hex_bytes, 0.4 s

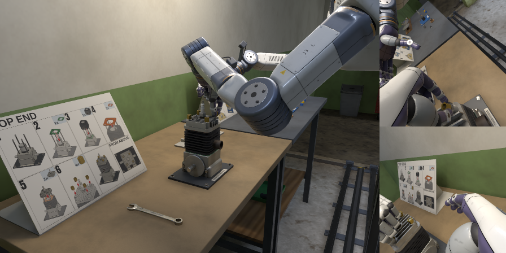R 101 217 1153, -15 57 -81, -98 0 19, 96, tips 15 -20 119, 21 114 120, 4 115 121, -13 115 117, -28 112 97. L 86 254 996, 0 100 0, -51 0 -86, 2, tips 15 -34 124, 16 -58 125, 7 -45 69, -10 -41 62, -22 -41 56. Base. Camera 469, 0 29 96, 100 0 0

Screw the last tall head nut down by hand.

800800800800800800000800800800800800800800800800800800800800800800800800800800800800FFF7F27E58068108127FA800800800800800800800800800800800800
